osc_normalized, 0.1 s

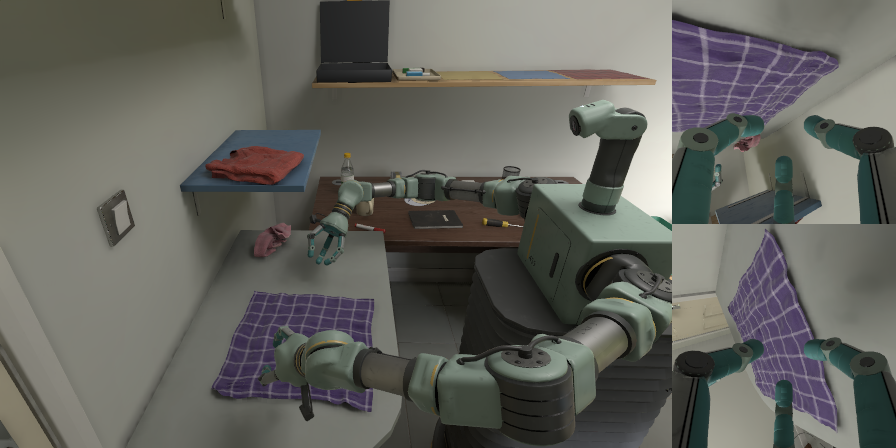R 649 -216 886, 39 67 -62, -74 -17 -65, 44, tips 0 -30 147, 26 15 147, -26 15 146. L 694 203 910, 51 -57 -65, 65 75 -15, 44, tips 0 30 147, 26 -15 147, -26 -15 147. Base. Camera 535 768 1543, 5 -88 -48, -100 -5 -2

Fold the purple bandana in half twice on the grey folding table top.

[-0.013, 0.017, 0.007, -0.023, -0.043, 0.047, 0.37, 0.000, 0.000, 0.000, 0.000, 0.000, 0.000, 0.000, 0.000, 0.000, -0.016, -0.004, 0.000, 0.052, -0.061, -0.081, 0.38, 0.000, 0.000, 0.000, 0.000, 0.000, 0.000, 0.000, 0.000, 0.000, 0.000, 0.000, 0.000]
